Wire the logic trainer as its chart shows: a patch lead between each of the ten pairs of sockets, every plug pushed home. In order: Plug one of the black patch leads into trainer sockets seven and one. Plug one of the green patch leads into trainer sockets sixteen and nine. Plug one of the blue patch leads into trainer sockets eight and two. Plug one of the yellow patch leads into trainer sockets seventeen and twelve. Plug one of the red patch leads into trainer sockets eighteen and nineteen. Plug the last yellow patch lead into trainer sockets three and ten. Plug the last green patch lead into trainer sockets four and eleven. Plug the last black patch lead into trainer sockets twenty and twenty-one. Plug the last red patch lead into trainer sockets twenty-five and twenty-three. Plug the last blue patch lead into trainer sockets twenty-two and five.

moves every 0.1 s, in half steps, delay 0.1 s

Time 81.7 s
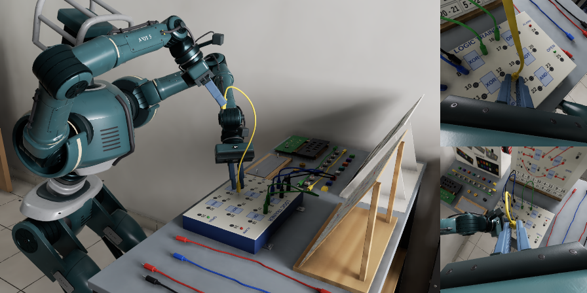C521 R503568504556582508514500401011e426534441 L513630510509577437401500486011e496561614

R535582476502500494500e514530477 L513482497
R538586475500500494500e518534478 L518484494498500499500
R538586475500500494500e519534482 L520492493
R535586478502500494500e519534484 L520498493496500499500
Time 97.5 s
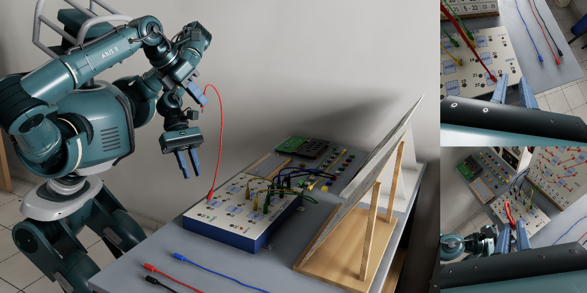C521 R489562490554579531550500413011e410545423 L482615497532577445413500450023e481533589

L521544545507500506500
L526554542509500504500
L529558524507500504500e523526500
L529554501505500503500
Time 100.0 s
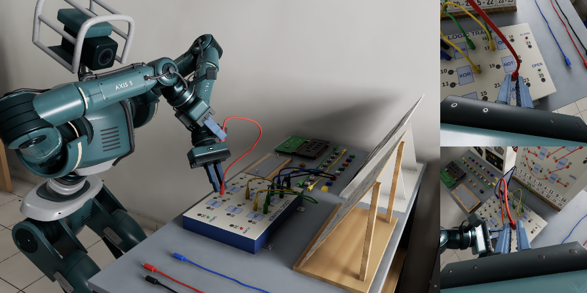C521 R502585484561575524537500407011e413552420 L502627501532577445413500450011e490544593

R542586482502516494500 L539504494491500496500
R540588481502516492500e527520501 L532508496493500496500
R537588485502516492500 L521510497495500497500
R532588488502516494500 L511508497
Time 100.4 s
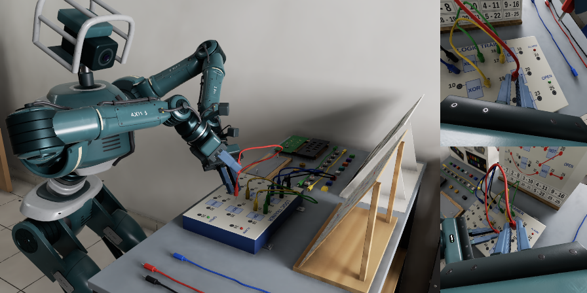C521 R512604480567572518525500403011e419557420 L511628499535571439413500450011e493549596

R527584491501512496500 L504506499498500499500
R522576493501510496500
R516560496499508496500e524530502
R509544498e517518505
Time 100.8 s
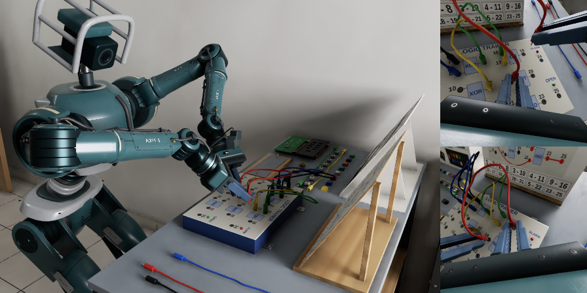C521 R518622478571569512516500401011e427565420 L512629499536570438413500450011e495552597

R502522499500502500500
R500506500
R500500500
hold
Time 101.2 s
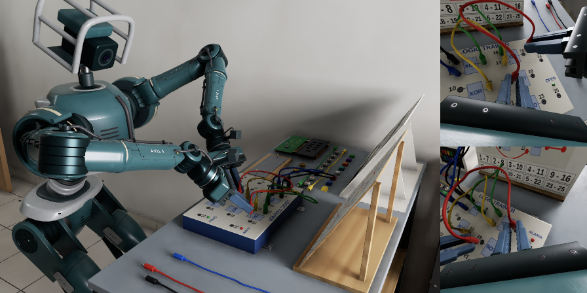C521 R519628478572569510514500401011e429568421 L512629499535570438413500450011e494552597

hold
R500504500 L501506502
R500510500 L503510503
R500512500 L503512503
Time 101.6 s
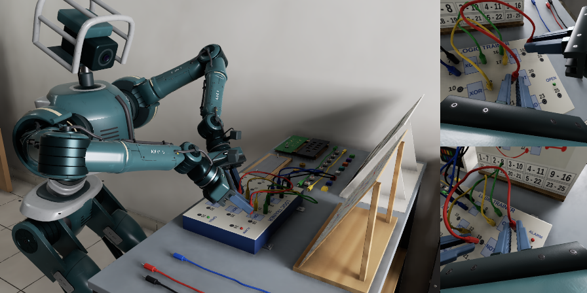C521 R519629478572569510514500401011e429568421 L512630499535570438413500450011e495552597

R500512500 L500512500
R500514500 L500514500
R500516500 L500516500
R500510500 L500510500
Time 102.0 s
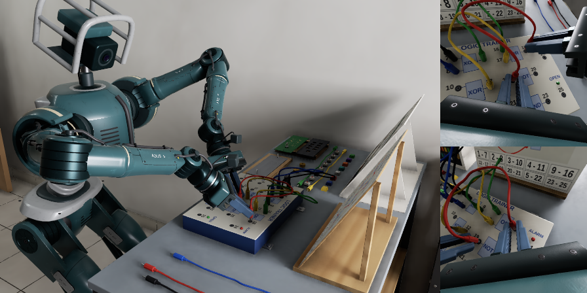C521 R519632478572569510514500401011e430570421 L513633500536570438413500450011e496555597

R500506500500500500500 L500506500
hold
hold
R500514500 L500514500
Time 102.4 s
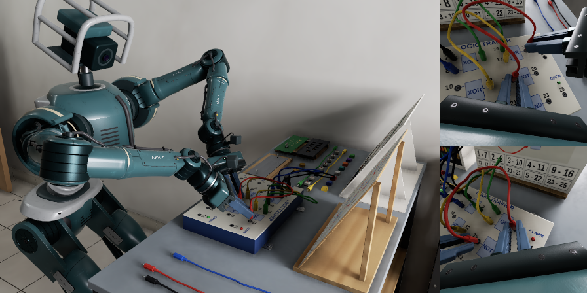C521 R519632478573568510514500401011e430571421 L513633500536569438413500450011e497556597

R500522500500500500500 L500524500
R502530499 L500530500500500500500
R502534499 L500534500
R502534499 L500534500
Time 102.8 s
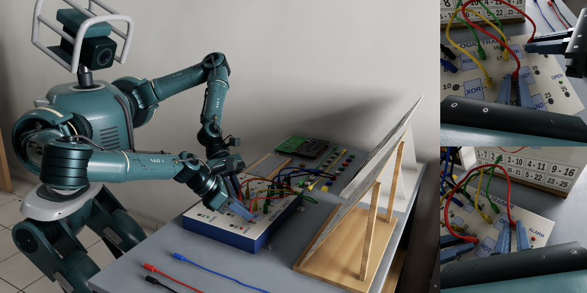C521 R519634478574566510514499401011e430573420 L513635500537568437413501450011e498559598

R500528500501500504500
R500526500
hold
R500524500
R500516500 L500516500
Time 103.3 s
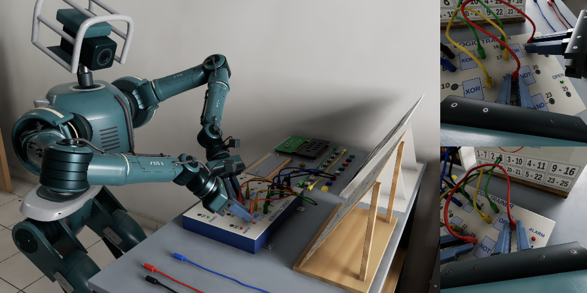C521 R519635478575566510513499401011e430574420 L513636500537568436413501450011e499561598

R500504500 L500506500e491478485
R500500500500500506500 L500500500505500503500e491474487
R500496500 L500496500
R500494500
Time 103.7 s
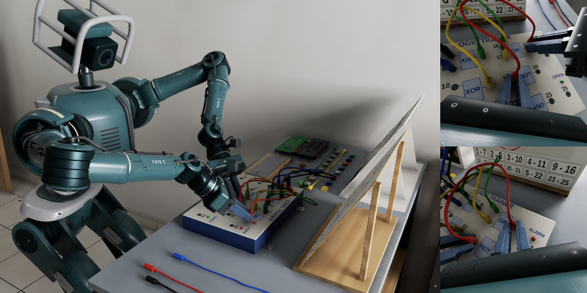C521 R519635478573568510514500401011e430573420 L513636500536570438413500450011e497558597

hold
hold
R500494500500500500511 L500496500500500500511
hold
